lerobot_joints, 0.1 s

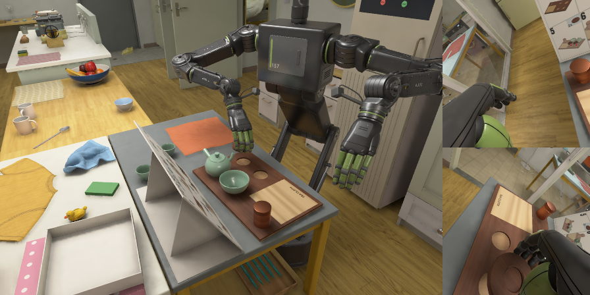R joints 70 37 -92 121 49 -54 35, 379 -4 856, 0 2 -100, 54 84 1, 78, tips 15 -4 125, 21 89 125, 4 90 125, -13 84 122, -27 85 109. L joints 73 78 -69 105 71 -63 30, 498 406 977, 0 -1 -100, -100 -1 0, 96, tips 15 12 123, 21 -104 125, 4 -106 126, -12 -107 122, -28 -104 102. Torso joints 405. Base. Camera 1184 562 1444, -65 -55 -52, -63 78 -3
{"right_j1.pos": 70.5, "right_j2.pos": 37.0, "right_j3.pos": -91.7, "right_j4.pos": 121.3, "right_j5.pos": 49.5, "right_j6.pos": -53.7, "right_j7.pos": 35.2, "right_grip.pos": 81, "right_thumb_x.pos": 14.5, "right_thumb_y.pos": -3.6, "right_thumb_z.pos": 124.7, "right_index_x.pos": 20.7, "right_index_y.pos": 88.7, "right_index_z.pos": 125.1, "right_middle_x.pos": 3.9, "right_middle_y.pos": 89.8, "right_middle_z.pos": 125.4, "right_ring_x.pos": -12.6, "right_ring_y.pos": 84.3, "right_ring_z.pos": 121.7, "right_little_x.pos": -27.3, "right_little_y.pos": 85.4, "right_little_z.pos": 109.4, "left_j1.pos": 73.0, "left_j2.pos": 78.5, "left_j3.pos": -68.5, "left_j4.pos": 104.8, "left_j5.pos": 70.7, "left_j6.pos": -62.6, "left_j7.pos": 29.8, "left_grip.pos": 100, "left_thumb_x.pos": 14.8, "left_thumb_y.pos": 11.9, "left_thumb_z.pos": 122.7, "left_index_x.pos": 21.4, "left_index_y.pos": -104.0, "left_index_z.pos": 124.8, "left_middle_x.pos": 3.7, "left_middle_y.pos": -106.2, "left_middle_z.pos": 125.5, "left_ring_x.pos": -12.4, "left_ring_y.pos": -106.6, "left_ring_z.pos": 121.8, "left_little_x.pos": -28.2, "left_little_y.pos": -104.3, "left_little_z.pos": 102.0, "t1.pos": 404.7, "forward.pos": 0.0, "left.pos": 0.0, "turn_left.pos": 0.0}

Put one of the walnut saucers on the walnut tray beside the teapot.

{"right_j1.pos": 68.4, "right_j2.pos": 36.2, "right_j3.pos": -93.6, "right_j4.pos": 119.4, "right_j5.pos": 46.2, "right_j6.pos": -51.4, "right_j7.pos": 35.8, "right_grip.pos": 66, "right_thumb_x.pos": 14.2, "right_thumb_y.pos": 6.2, "right_thumb_z.pos": 126.2, "right_index_x.pos": 20.5, "right_index_y.pos": 83.5, "right_index_z.pos": 125.3, "right_middle_x.pos": 4.0, "right_middle_y.pos": 86.1, "right_middle_z.pos": 125.2, "right_ring_x.pos": -12.5, "right_ring_y.pos": 83.9, "right_ring_z.pos": 121.6, "right_little_x.pos": -27.3, "right_little_y.pos": 85.5, "right_little_z.pos": 109.4, "left_j1.pos": 73.1, "left_j2.pos": 78.5, "left_j3.pos": -68.5, "left_j4.pos": 104.9, "left_j5.pos": 70.7, "left_j6.pos": -62.6, "left_j7.pos": 29.9, "left_grip.pos": 100, "left_thumb_x.pos": 14.8, "left_thumb_y.pos": 12.0, "left_thumb_z.pos": 122.7, "left_index_x.pos": 21.4, "left_index_y.pos": -106.0, "left_index_z.pos": 124.7, "left_middle_x.pos": 3.7, "left_middle_y.pos": -106.4, "left_middle_z.pos": 125.5, "left_ring_x.pos": -12.3, "left_ring_y.pos": -106.1, "left_ring_z.pos": 121.7, "left_little_x.pos": -28.1, "left_little_y.pos": -103.6, "left_little_z.pos": 102.3, "t1.pos": 404.5, "forward.pos": 0.0, "left.pos": 0.1, "turn_left.pos": 0.0}
